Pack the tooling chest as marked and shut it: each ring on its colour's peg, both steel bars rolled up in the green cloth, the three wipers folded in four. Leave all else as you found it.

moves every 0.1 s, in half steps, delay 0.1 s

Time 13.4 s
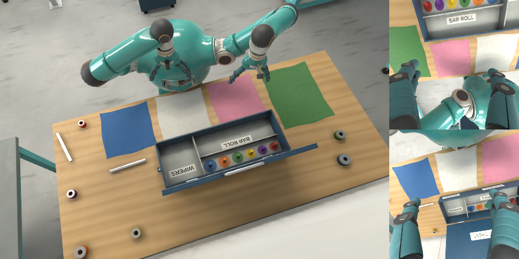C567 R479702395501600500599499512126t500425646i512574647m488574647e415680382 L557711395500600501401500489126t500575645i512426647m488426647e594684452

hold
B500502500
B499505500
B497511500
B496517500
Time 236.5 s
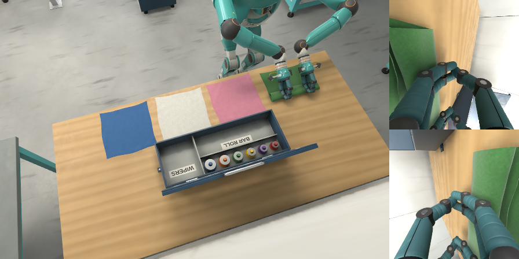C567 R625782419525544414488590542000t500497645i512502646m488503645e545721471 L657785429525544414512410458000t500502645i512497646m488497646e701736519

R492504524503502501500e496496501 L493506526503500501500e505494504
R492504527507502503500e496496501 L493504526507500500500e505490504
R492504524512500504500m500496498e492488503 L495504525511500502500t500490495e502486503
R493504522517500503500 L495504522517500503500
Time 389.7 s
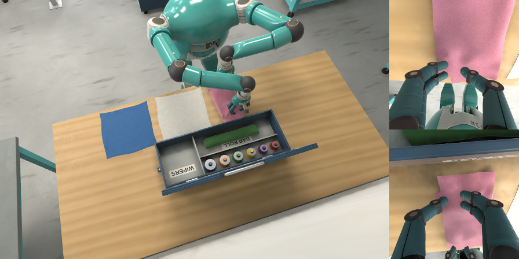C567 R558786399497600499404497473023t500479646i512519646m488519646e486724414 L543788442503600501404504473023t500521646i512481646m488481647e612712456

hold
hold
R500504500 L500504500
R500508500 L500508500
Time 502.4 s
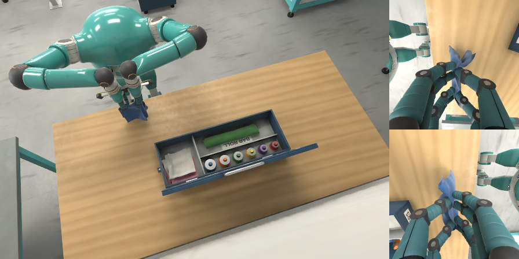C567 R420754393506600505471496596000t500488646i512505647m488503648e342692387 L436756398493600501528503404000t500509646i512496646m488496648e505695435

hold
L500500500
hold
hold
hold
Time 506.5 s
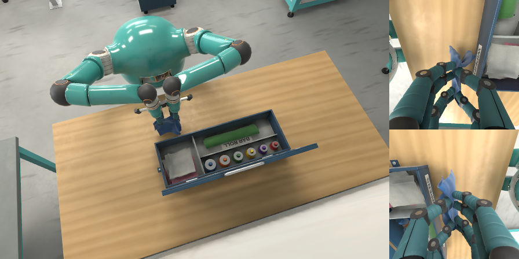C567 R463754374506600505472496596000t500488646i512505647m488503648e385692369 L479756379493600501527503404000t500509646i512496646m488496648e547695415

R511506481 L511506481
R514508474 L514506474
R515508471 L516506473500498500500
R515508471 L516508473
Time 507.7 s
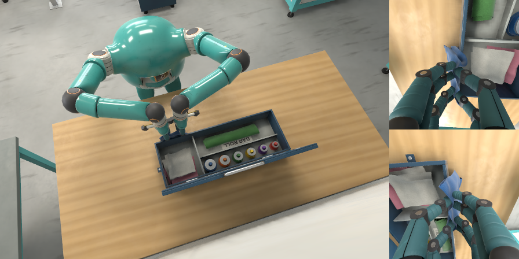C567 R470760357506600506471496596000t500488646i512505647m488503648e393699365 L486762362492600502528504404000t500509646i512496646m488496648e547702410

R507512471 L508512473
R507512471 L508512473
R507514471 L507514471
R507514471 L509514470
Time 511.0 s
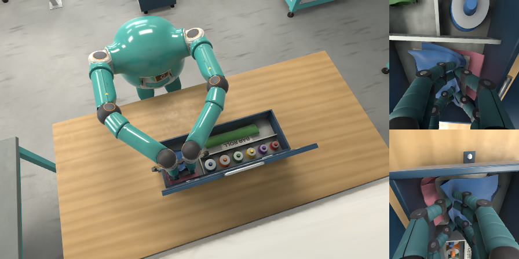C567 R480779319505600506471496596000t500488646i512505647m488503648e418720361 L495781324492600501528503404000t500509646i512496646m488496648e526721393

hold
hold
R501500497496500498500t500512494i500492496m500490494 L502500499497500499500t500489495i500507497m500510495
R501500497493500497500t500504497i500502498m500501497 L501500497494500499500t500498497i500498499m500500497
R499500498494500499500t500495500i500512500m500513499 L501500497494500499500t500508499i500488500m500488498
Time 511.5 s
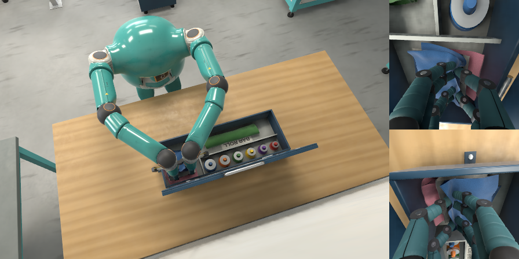C567 R480779319506600504471498596000t500488645i512505647m488503648e416719361 L496781324493600500528502404000t500509646i512496646m488496648e527721393

R500500500t500491500i500515500m500516499 Lt500512500i500485501m500485499
Rt500489501i500515501m500516500 Lt500513501i500486501m500484500
Rt500494500i500508500m500509500 Lt500507501m500491501
Rt500498500i500503500 Li500497500
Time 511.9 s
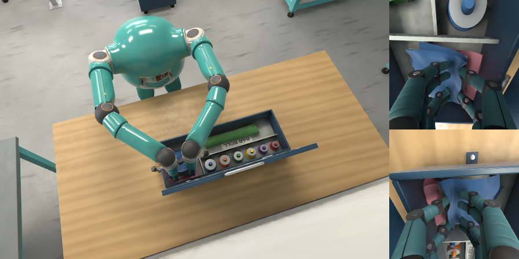C567 R480779318506600502471500596022t500480645i512519646m488518646e416719361 L496781323493600498528500404022t500520645i512482647m488482646e528720393

hold
hold
R501490497497500499500 L501490497497500499500
R501480494496500498500 L501480494496500498500
R501468494493500497500 L501466494493500497500
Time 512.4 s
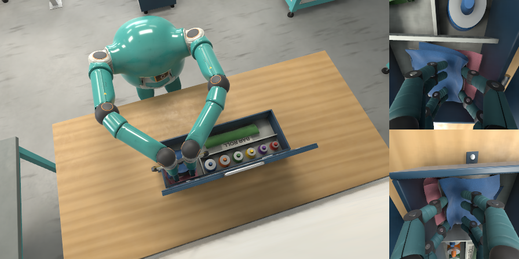C567 R480778318507600501471501596024t500479645i512520646m488520646e415718361 L496780323493600497528499404025t500521645i512480647m488480647e528719394

R501460494492500498500 L502460496492500498500
R497456502 L503458505494500499500
R492460513497500499500 L500460514497500499500
R487466520 L499464524
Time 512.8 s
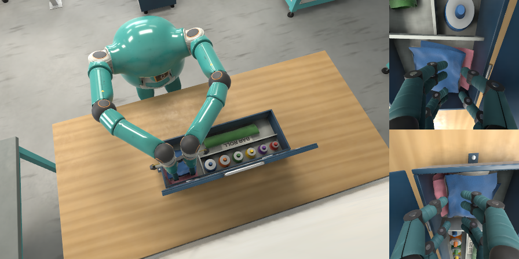C567 R480770318508600497471506596024t500479645i512520646m488520646e412712362 L496771323495600492528494404025t500521645i512480647m488480647e530714396

R484468527 L499466532
R484470530503500501500 L499470534503500501500
R485470532 L497470535
R484470530503500501500 L496472534503500501500
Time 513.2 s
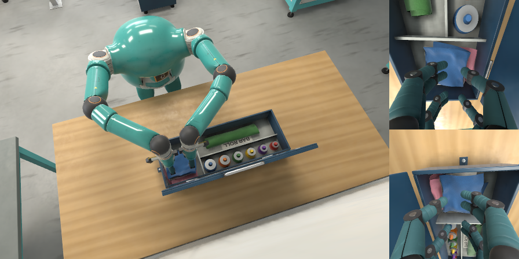C567 R476763324508600497471505596024t500479645i512520646m488520646e406707363 L496764330495600493528495404025t500521645i512480647m488480647e535709400

R484470530503500501500 L499472532
R488478525 L499476527503500501500
R492484517503500501500 L499482520
R496492508 L499492510e502488506
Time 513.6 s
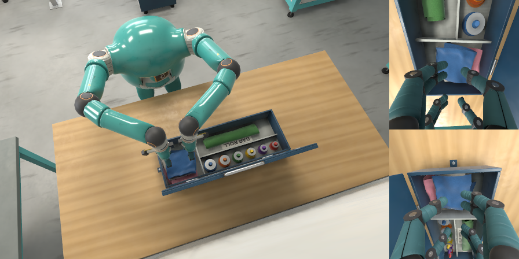C567 R474757329508600498471505596024t500479645i512520646m488520646e402704363 L495759336495600494528496404025t500521645i512480647m488480647e538706402

hold
hold
R500500500
L500500500
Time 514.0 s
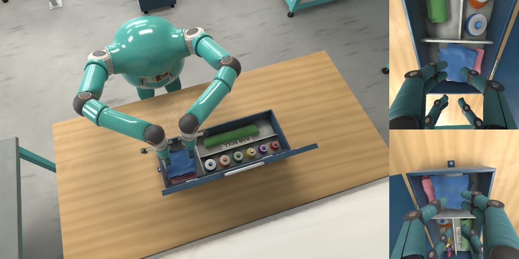C567 R473756330508600499471504596024t500479645i512520646m488520646e401703363 L495758337494600494528496404025t500521645i512480647m488480647e538705403

B497504500
B493511500
B488519500
B484526501
B481530501
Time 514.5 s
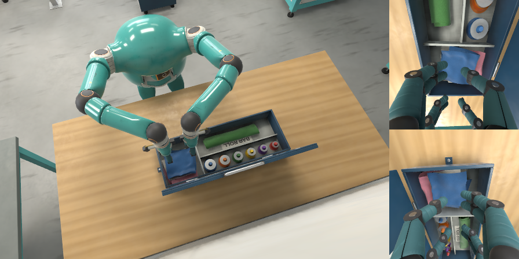C567 R477756335508600499471503596024t500479645i512520646m488520646e407703370 L499758342494600495528496404025t500521645i512480647m488480647e544705410

R501500502 B480531501
B480531500
B482528500
B486523500
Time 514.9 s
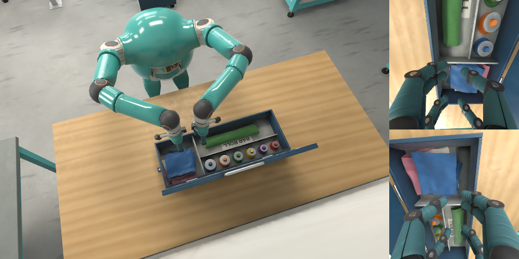C567 R487756346508600499471504596024t500479645i512520646m488520646e415703379 L509758353494600494528496404025t500521645i512480647m488480647e552705419

B490516501
B495508500
hold
hold
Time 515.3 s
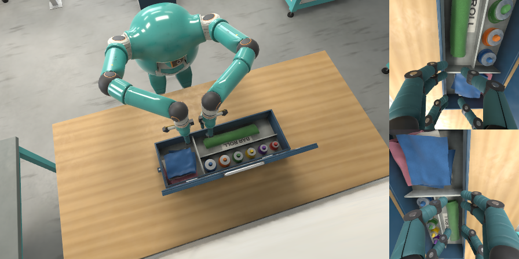C567 R493756353508600498471504596024t500479645i512520646m488520646e421703386 L515758360494600494528496404025t500521645i512480647m488480647e558705426

hold
hold
hold
hold
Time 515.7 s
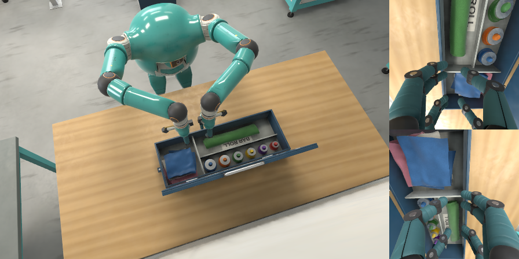C567 R493756352508600499471504596024t500479645i512520646m488520646e421703385 L515758359494600494528496404025t500521645i512480647m488480647e557705426

hold
R487500506 L504492495493500497500
R476498514501500502500 L509482492487500494500
R459496522501500504500 L511472488477498491500
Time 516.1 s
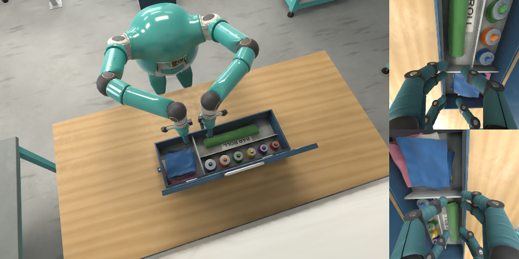C567 R490756354507600499471503596024t500479645i512520646m488520646e418703385 L516756358496599490528491404025t500521645i512480647m488480647e558703427

R448496527 L513466484473498489500
R442494528501502504500 L517464482471500488500
R442494528503502505500 L518464481470500486500
R442496528503500505500 L520464482468498488500
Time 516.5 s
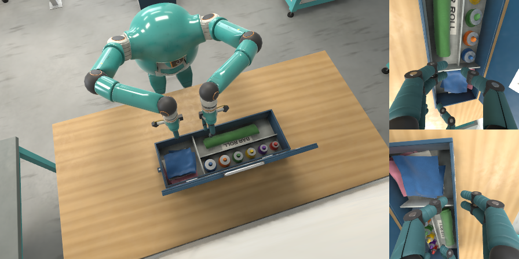C567 R478755359504600499472502596024t500479645i512520646m488520646e406700387 L520749354506595469527469409025t500521645i512480647m488480647e561698431

R445496529502500503500 L517464482469498489500
R445496529501500504500 L517464479471498488500
R443496530502500506500 L517464479471498488500
R437498532 L518464476472500490500
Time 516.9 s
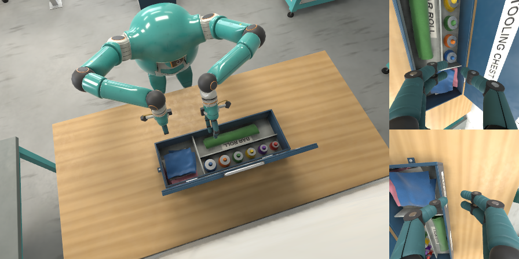C567 R466755366501600499472501596024t500479645i512520646m488520646e394699389 L524741349514585449524447419025t500521645i512480647m488480647e564695436

R429498535 L518462476475500490500
R424498538e425496532 L517462475476500492500
R423498539 L517460472476500492500
R424498541 L516460470476500492500e501490509
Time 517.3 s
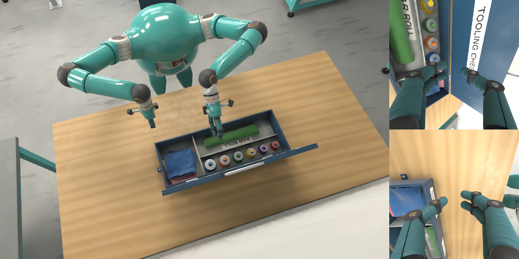C567 R450754373500600499472501596024t500479645i512520646m488520646e378699396 L528732343519573434520431430025t500521645i512480647m488480647e565693438

R423500539 L516462470474500493500e501490509
R421500540503500501500 L515462471474500493500
R425500539 L516464473477500494500
R442500531 L513470477482500495500
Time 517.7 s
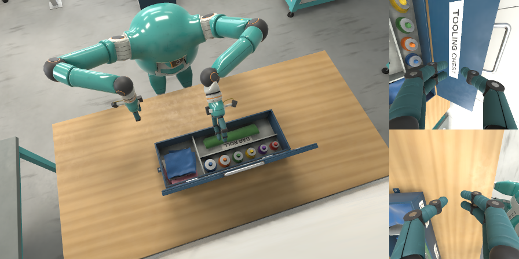C567 R433754382500600500472500596024t500479645i512520646m488520646e362703405 L531724337523559422516419444025t500521645i512480647m488480647e566692439

R457500521 L511478483486500497500
R478500510 L506490491492500498500
hold
R500500500
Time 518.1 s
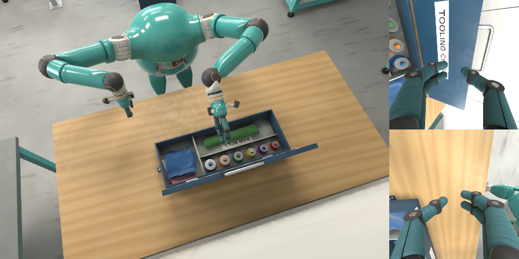C567 R427754385500600500472500596024t500479645i512520646m488520646e357705409 L533721334524553419515415449025t500521645i512480647m488480647e566692440

L500500500
L499498498t500502500i500498500m500498500
L503488491
L510478482503500501500
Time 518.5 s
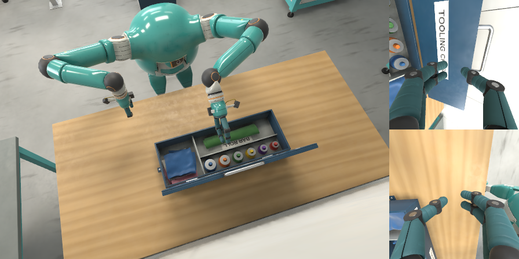C567 R427754385500600500472500596024t500479645i512520646m488520646e357705409 L533720334524553419515415449026t500522645i512479647m488479647e566692439

L515466471
L518456462503500501500
L520452458503500501500
L521454455503500501500
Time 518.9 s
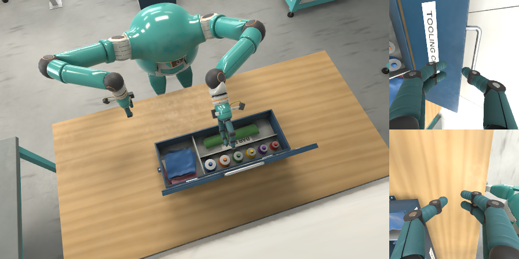C567 R427754385500600500472500596024t500479645i512520646m488520646e357705409 L537711326523555420516417447028t500523645i512478647m488478647e561692436

L524464449503500501500
L526474445503500501500
R500500500 L521488452503500501500
L516492466
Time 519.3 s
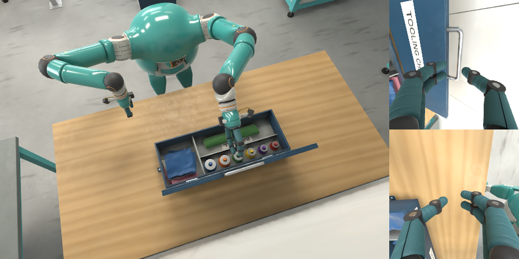C567 R427754384500600500472500596024t500479645i512520646m488520646e357705409 L542705315523558421516418445028t500523645i512478647m488478647e551694428

L508498483
hold
hold
hold
hold
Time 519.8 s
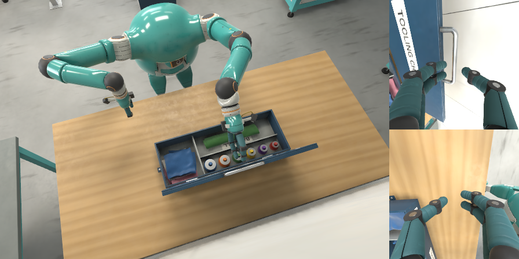C567 R427754385500600500472500596024t500479645i512520646m488520646e357705409 L543705313523557421516418445028t500523645i512478647m488478647e549695427

L502498499
hold
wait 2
L501502494
L502506489
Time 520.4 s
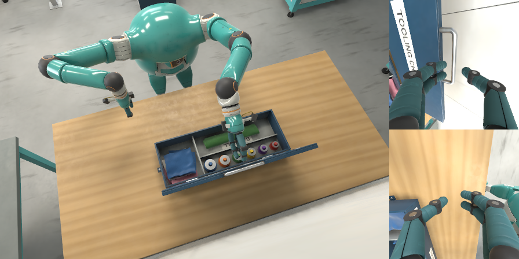C567 R427754385500600500472500596024t500479645i512520646m488520646e357705409 L543704313523557421516418445028t500523645i512478647m488478647e548696426

L503512483
L506514480
L506516477
L506516477
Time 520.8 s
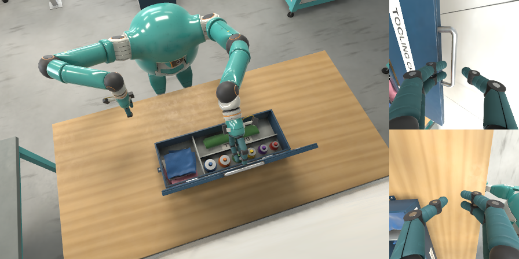C567 R427754385500600500472500596024t500479645i512520646m488520646e357705409 L544706309523557421516418445028t500523645i512478647m488478647e546698424

L505516478
L506516480
L505514482
L504510488
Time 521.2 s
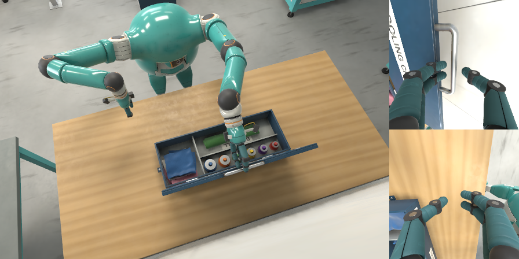C567 R427754385500600500472500596024t500479645i512520646m488520646e357705409 L545710305523557421516418445028t500523645i512478647m488478647e540702421

L503504493
hold
L500500500
hold
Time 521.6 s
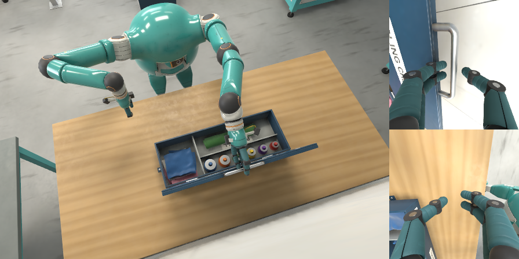C567 R427754385500600500472500596024t500479645i512520646m488520646e357705409 L546711303523557421516418445028t500523645i512478647m488478647e537703419

hold
Lt500496500i500504500m500505500
Lt500495500i500505500m500506500
Lt500495500i500505500
Lt500495500i500505500m500506500
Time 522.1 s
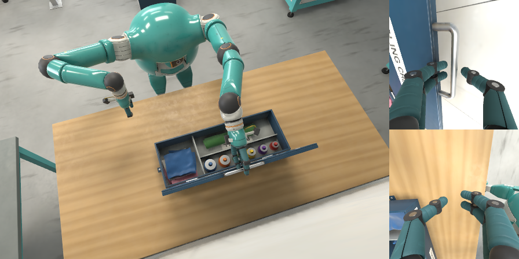C567 R427754385500600500472500596024t500479645i512520646m488520646e357705409 L546711303523557421516418445023t500521645i512480647m488481647e537703419

Lt500495500i500505500m500506500
Lt500495500i500505500m500506500
Lt500495500i500505500m500506500
Lt500495500i500505500m500506500
